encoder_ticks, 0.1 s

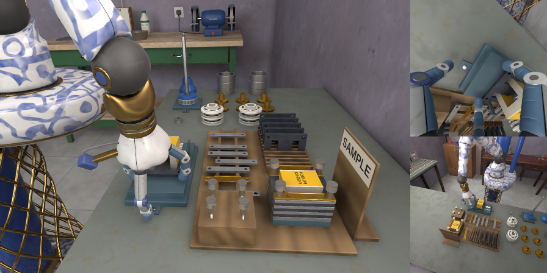R joints 52 47 21 114 -9 30 -119, 399 -178 31, 0 23 -97, -1 97 23, 99, tips 0 -59 147, 49 28 147, -49 29 147. Torso joints 577. Base. Camera 541 -579 355, -9 88 -47, 100 8 -3
2644,2580,2288,3347,1941,2386,698,99,0,-59,147,49,28,147,-49,29,147,577,0,0,2048

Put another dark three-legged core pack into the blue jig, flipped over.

2642,2580,2289,3349,1941,2384,699,93,0,-56,147,47,27,147,-47,27,147,577,0,0,2048
